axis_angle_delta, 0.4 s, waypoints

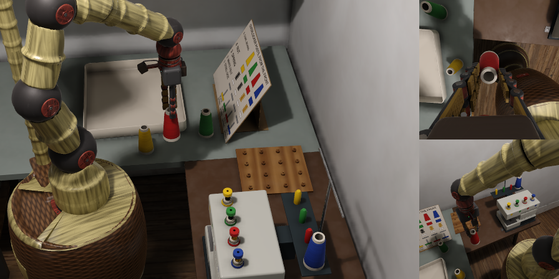R 375 128 322, -1 1 -100, -23 -97 -1, 35. Base. Camera -168 -1185 1521, 33 65 -69, 89 -46 0

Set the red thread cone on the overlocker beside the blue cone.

position: 3.1 -14.2 4.4; rotation: -0.42 -0.53 -0.74 0.7; gripper: 2.9
base: 0.0 0.0 0.0
